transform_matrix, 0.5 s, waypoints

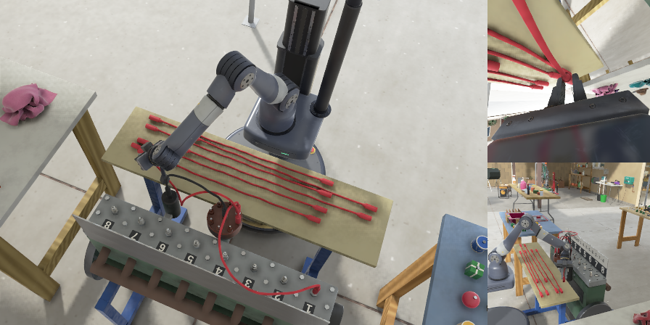R 467 -358 68, -27 -61 -74, 92 -40 0, 17. Base. Camera 1100 217 1419, -47 -15 -87, -37 93 4
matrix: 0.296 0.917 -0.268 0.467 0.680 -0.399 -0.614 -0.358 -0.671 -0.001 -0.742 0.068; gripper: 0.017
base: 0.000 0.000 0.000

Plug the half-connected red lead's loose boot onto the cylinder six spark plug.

matrix: 0.364 0.921 -0.140 0.508 0.860 -0.390 -0.330 -0.328 -0.358 0.000 -0.934 0.115; gripper: 0.000
